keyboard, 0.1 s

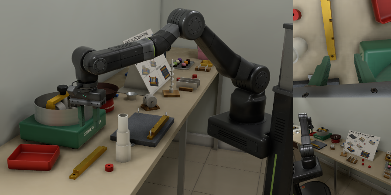R -187 527 1261, 1 100 0, -95 1 33, 42. Base. Camera 639, 0 32 95, 100 -1 0

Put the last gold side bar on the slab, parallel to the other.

> f9 s18
